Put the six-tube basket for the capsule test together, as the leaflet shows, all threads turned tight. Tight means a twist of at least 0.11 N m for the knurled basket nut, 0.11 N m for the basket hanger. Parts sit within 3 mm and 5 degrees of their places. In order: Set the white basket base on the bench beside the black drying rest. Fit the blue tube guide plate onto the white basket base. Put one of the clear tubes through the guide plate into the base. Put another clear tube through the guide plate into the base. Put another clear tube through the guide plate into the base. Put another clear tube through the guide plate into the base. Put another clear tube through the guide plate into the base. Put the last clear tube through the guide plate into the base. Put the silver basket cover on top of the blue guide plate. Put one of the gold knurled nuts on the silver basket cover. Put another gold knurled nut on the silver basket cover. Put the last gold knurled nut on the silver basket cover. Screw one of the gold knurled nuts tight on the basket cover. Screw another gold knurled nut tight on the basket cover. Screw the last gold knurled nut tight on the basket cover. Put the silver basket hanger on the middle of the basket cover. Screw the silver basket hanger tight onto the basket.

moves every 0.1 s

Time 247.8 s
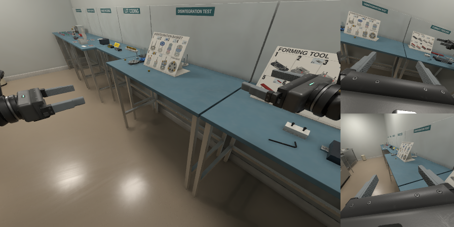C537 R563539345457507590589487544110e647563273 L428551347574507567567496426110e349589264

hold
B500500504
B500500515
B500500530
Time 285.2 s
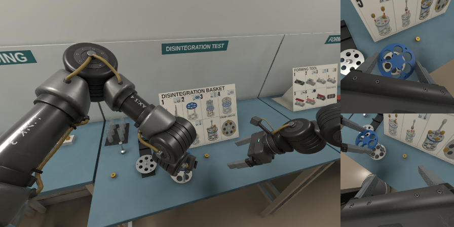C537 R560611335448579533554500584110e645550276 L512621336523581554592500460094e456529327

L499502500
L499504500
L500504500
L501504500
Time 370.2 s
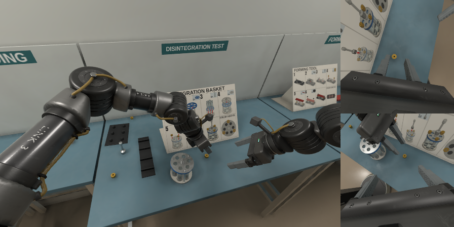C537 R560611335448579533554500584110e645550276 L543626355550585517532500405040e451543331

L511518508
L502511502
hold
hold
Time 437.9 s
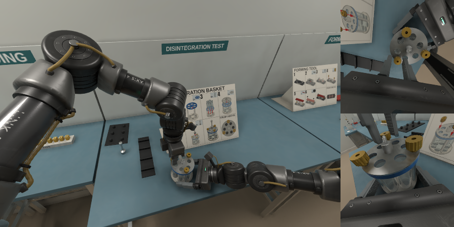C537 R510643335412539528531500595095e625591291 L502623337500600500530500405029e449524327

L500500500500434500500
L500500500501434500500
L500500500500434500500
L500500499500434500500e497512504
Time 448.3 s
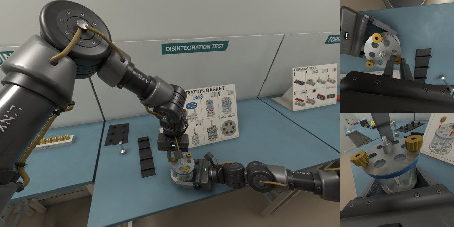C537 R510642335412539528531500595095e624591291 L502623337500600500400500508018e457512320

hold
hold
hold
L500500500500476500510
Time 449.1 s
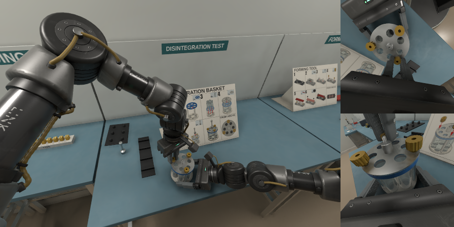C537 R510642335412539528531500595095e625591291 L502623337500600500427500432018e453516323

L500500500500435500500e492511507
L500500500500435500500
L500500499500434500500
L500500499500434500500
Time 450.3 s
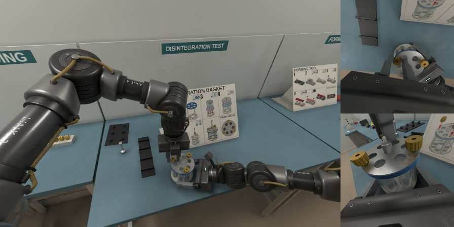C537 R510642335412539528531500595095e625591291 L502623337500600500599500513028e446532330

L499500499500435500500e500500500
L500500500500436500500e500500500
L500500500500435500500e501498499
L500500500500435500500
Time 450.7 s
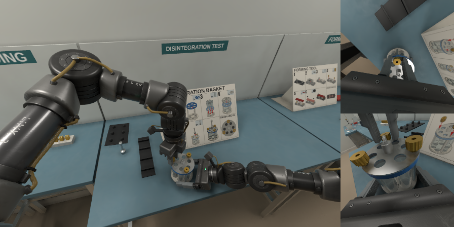C537 R510642335412539528531500595095e625591291 L502624337500600500554500584028e446532330

L500499500500435500500e501497499
L500500500500435500500e500500500
L500500500500435500500e500500500
L500501499500435500500e500500500
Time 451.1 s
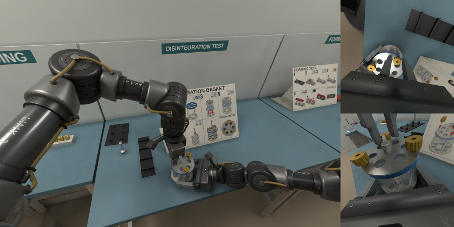C537 R510642335412539528531500595095e625591291 L502623337500600500459500591028e446532330

L500500500500443500472
L500499500500481500500
L499500500499524500500e502493498
L500500500500552500500
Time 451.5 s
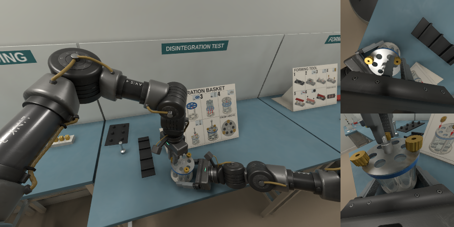C537 R510642335412539528531500595095e625591291 L502623337500600500441500581018e446531330

L500500500500560500500
L500500500500560500500
L500500500500560500500e505487495
L499500500500559500500
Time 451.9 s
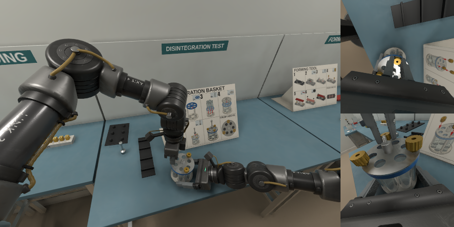C537 R510642335412539529531500595095e625591291 L502624337500600500527500596018e448527328

L500500500500560500500
L499500501500560500500
L500500501500560500500e507486494
L500500501500559500500
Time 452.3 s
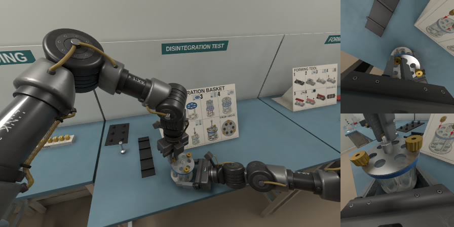C537 R510642335413539529531500595095e625591291 L502624337500600500588500548018e450522326

L500500500501559500500
L500500501500559500500
L500500501500556500500e508488493
L500500501500537500500
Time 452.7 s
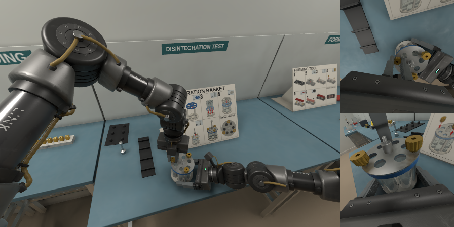C537 R510642335412539529531500595095e625591291 L502624337500600500597500474018e453518324

hold
L500500501500503500500
hold
hold
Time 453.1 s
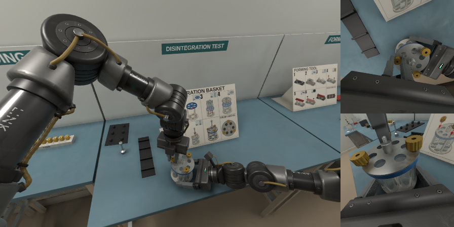C537 R510642335412539529531500595095e625591291 L502624337500600500595500468018e453517323

L500500501500514500500
L500500501500528500500e500499499
L500500501500537500500e499500500
L500500500500538500500
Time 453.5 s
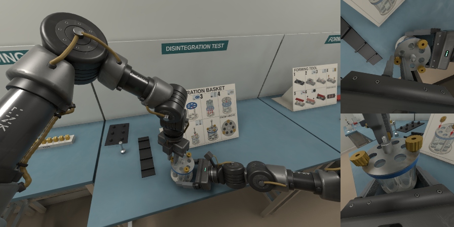C537 R510642335412539529531500595095e625591291 L502623337500600500577500436018e454516323

L500500500500538499500
L500500500500538499500e498501501
L500500500500538500500
L500500501500538500500
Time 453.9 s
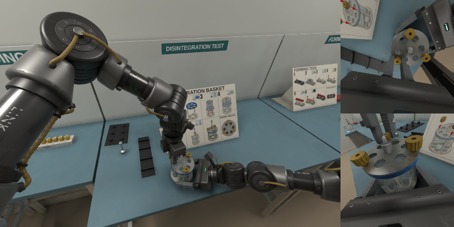C537 R510642335412539528531500595095e625591291 L502624337500600500535500406018e454516323

L500500501500539500500e498503502
L500500500500539500500
L500500500500538500500
L500500500500538500500e501499499
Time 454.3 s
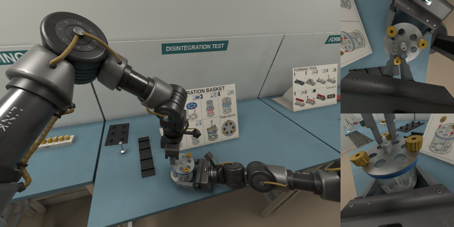C537 R510642335412539529531500595095e625591291 L502624337500600500484500401018e454516323

L500500500500538500500
L500500500500539500500e500500500
L500500500500538500500e499501501
L500500500500537500500e497503502
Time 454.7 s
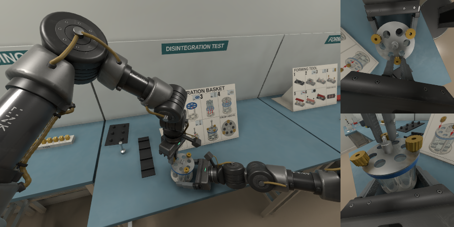C537 R510642335412539529531500595095e625591291 L502624337500600500442500418018e454516323

L500500500500529500500
L500500500500520500500
L500500500500515500500
R500500500500500500500 L500500500500498500500
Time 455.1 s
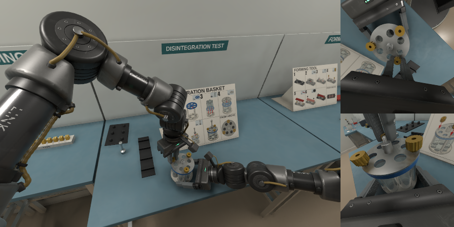C537 R510642335413539529531500595095e625591291 L502624337500600500419500441018e454516323

hold
L500500500500494500500
hold
hold
L500500500500506500500
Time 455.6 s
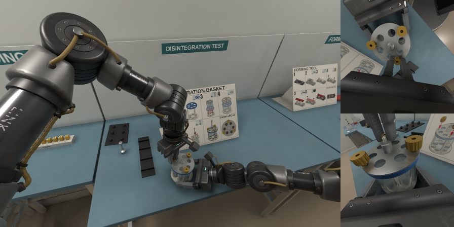C537 R510642335412539529531500595095e625591291 L502624337500600500424500436018e453516323

L500500500500512500500
L500500500500511500500
hold
hold
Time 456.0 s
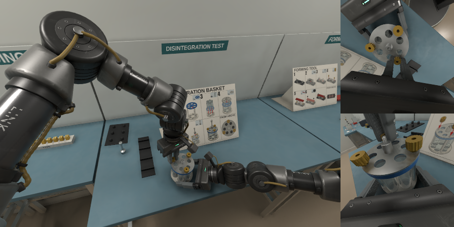C537 R510642335413539529531500595095e625591291 L502624337500600500417500444018e454516323

L500500500500501500513
hold
hold
hold
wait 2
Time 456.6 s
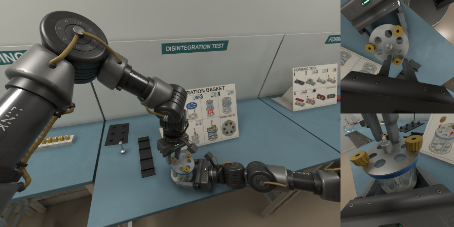C537 R510642335413539529531500595095e625591291 L502624337500600500417500445031e454516323

L500497500500477500500
L500494500500454500500
L500493500500439500500
L500493499500438500500
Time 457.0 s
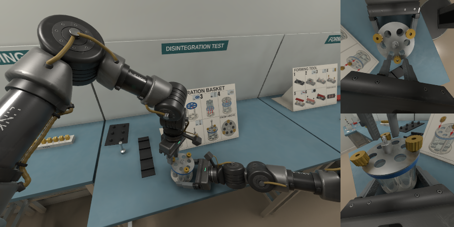C537 R510642335413539529531500595095e625591291 L502622337500600500453500412031e451517324

L502492498500438500500e494505503
L503491497500437500500e496503502
L505489495500437500500
L507488493500437500500
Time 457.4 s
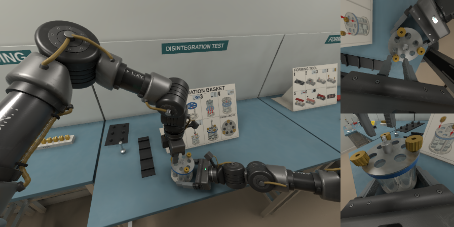C537 R510642335413539529531500595095e625591291 L503619336500600500524500403031e449519325

L508489492500438500500
L509491491500437500500
L511494489500437500500
L514497487500438500500e510508501
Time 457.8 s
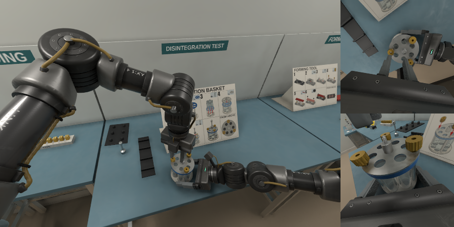C537 R510642335413539529531500595095e625591291 L507615333500600500593500463031e450522326

L516500485500438500500e514507500
L515501485499437500500e516501497
L512503488499438500500e512504499
L508506492500438500500e509506500
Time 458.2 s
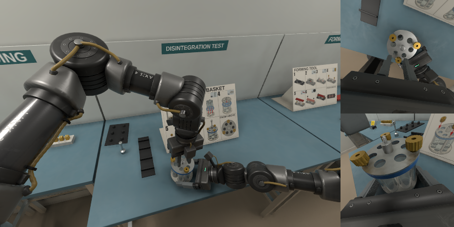C537 R510642335413539529531500595095e624591291 L512615327500600500590500544031e455524326

L506509495500437500500e508507501
L504510496500437500500e506510502
L504510496500437500500e505509502
L502510497500437500500e504507501
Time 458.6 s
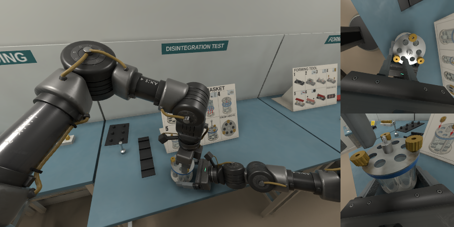C537 R510642335413539529531500595095e625591291 L514618325500600500538500593031e457528327

L501508499500437500500e502508502
L500507499500437500500e500507502
L500507500500437500500e501505501
L500506500500442500500e500507502
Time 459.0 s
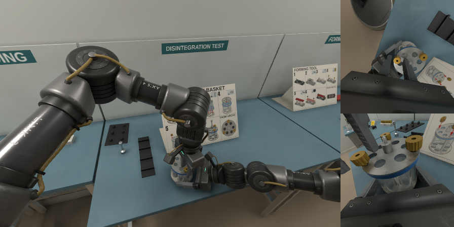C537 R510642335413539529531500595095e625591291 L515622325500600500446500584031e458530327

L500504500500462500500e499506502
L500501500500483500500
L500500500500496500500
hold
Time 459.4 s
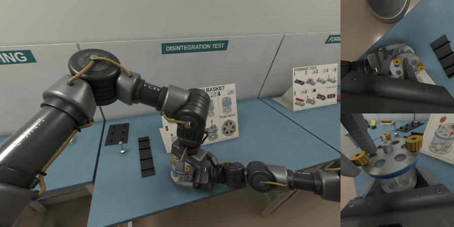C537 R510642335413539529531500595095e625591291 L515622325500600500420500561031e458531327

hold
L500500500499501500497
L500500500499500500469
hold
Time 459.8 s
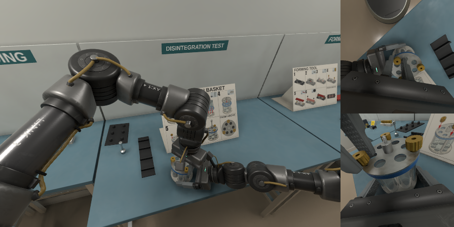C537 R510642335412539529531500595095e625591291 L515622325500600499421500561020e458531327

hold
hold
L500500500500504500500
L500500500500525499500
L500500500500548499500
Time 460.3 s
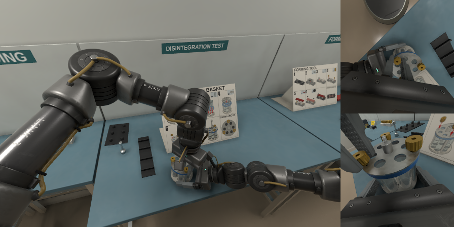C537 R510642335412539529531500595095e625591291 L515622325500600500428500569019e458531327

L500500500500561500500e504486495
L499501500500564500500
L499500500500565500500
L499500500500566500500e505487494
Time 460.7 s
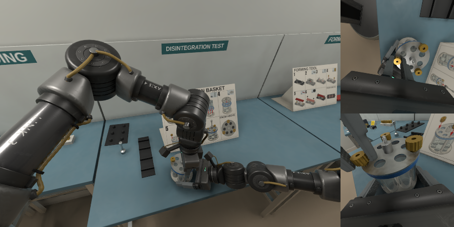C537 R510642335413539529531500595095e624591291 L515623325500600500503500600019e459526326

L499500500500566500500
L499501500500565500500e507485492
L499500500500565500500
L499500500500565500500
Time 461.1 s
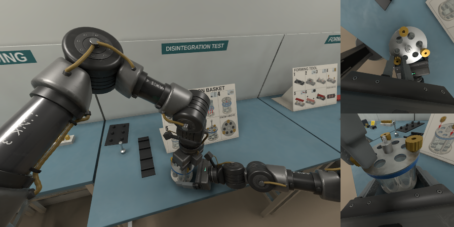C537 R510642335413539529531500595095e624591291 L515623325500600500579500561019e462521323

L499500500500565500500e507486492
L499501500500565500500
L500501500500565500500
L500501500500566500500e504494495
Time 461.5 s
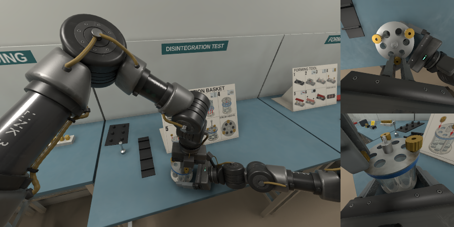C537 R510642335413539529531500595095e624591291 L515623325499600500598501478019e464516320

L500501500500565500500
L500500500500565499500e499500500
L500501500500566500500
L500501500500566500500e497503503
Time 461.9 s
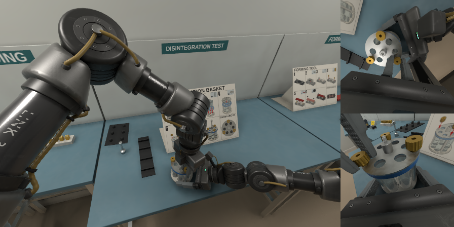C537 R510642335413539529531500595095e625591291 L515623325500600500555501417019e465515319

L500501500500566500500
L500500500499565500500e497503503
L500500500500566500500
L500501500500566500500e497502502
